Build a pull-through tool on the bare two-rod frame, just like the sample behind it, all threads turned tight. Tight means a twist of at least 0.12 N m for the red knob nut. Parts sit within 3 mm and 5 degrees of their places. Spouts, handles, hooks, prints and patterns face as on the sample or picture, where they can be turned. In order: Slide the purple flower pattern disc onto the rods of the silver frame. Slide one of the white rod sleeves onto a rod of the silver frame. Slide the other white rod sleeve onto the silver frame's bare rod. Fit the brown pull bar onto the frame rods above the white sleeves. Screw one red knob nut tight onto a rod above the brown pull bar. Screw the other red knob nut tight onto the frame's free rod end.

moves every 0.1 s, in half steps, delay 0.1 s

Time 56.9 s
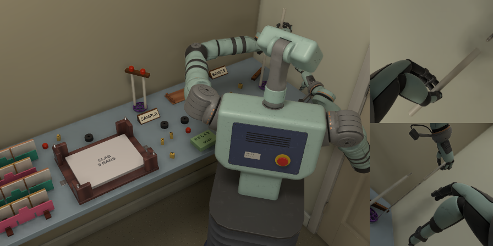C541 R632763629488562578481422559081t513490603i518589604m503590605e673782521 L613720668509499600400500509008t512473604i520453605m505452605e516718604

Lt499496499i500503499m500501500
hold
hold
hold
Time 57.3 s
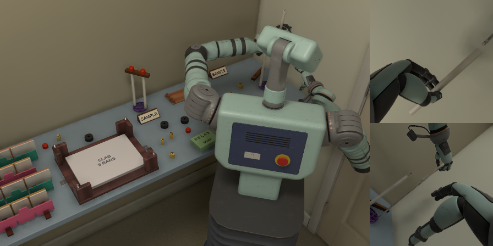C541 R632763629488562578481422559081t513490603i518589604m503590605e673782521 L613721668509500600400500509008t512473604i520453605m505452605e516719604

hold
L494496497
hold
hold
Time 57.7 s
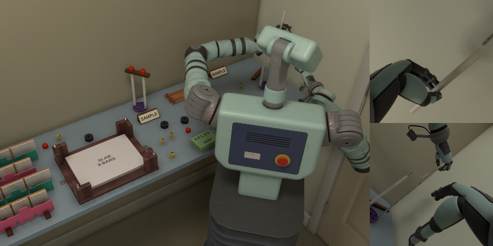C541 R632763630488562578481422559081t513490603i518589604m503590605e673782521 L612721668509500600400500509008t511473604i520453605m505452605e515719604

hold
L499498499501500496500
L500500500503500492500t502496499m500503499
L501500499504500490500
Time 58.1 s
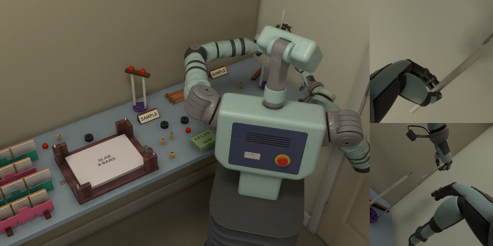C541 R632763629488562578481422559081t513490603i518589604m503590605e673782521 L612721668508499600400502509008t511473604i520453605m505452605e515720604

L500500497504500490500
L499500499503500492500
L499498499503500494500
L499498499501500496500
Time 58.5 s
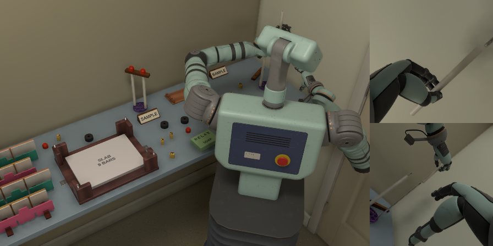C541 R632763630488562578481422559081t513490603i518589604m503590605e673782521 L612721668508496600401508509008t512474604i520453605m505453605e516725604

hold
hold
hold
L500496497501500504500
L500494497500500508500
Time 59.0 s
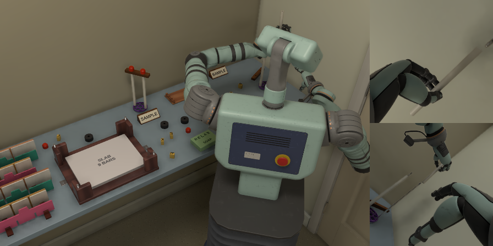C541 R632763629488562578481422559081t513490603i518589604m503590605e673782521 L612722668508496600401509509008t512474604i520453605m505453605e516727603

L500494497498500510500
L501494499498500507500
L500496500499500504500
hold
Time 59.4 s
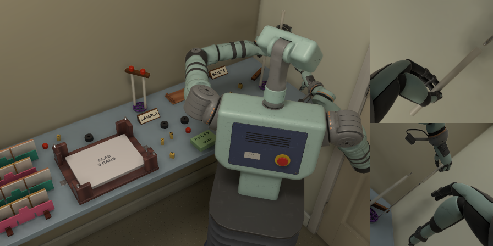C541 R632763629488562578481422559081t513490603i518589604m503590605e673782521 L613721668508497600400503509008t513474604i520453605m505453605e516723604

hold
L497504497
L496510496
L497514497
